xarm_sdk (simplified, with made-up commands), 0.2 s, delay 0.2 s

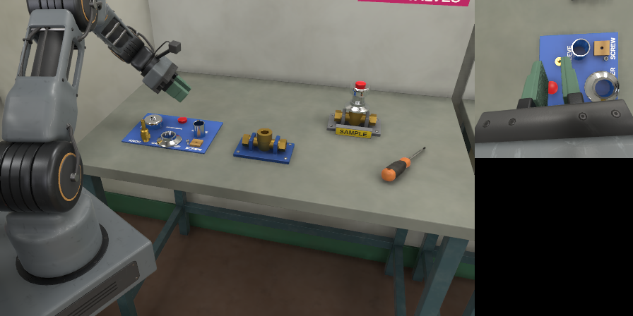R 548 227 933, 42 -60 -68, -82 -57 -1, 20. Base. Camera -95 -588 1430, 59 57 -57, 68 -73 -2
arm.set_servo_cartesian([547.7, 226.6, 933.4, -179.5, -47.2, -55.5])
arm.set_gripper_position(181)
base.move(0.0, 0.0, 0.0)

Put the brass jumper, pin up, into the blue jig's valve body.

arm.set_servo_cartesian([550.3, 221.4, 923.5, -179.3, -47.2, -55.6])
base.move(0.2, 0.0, 0.0)
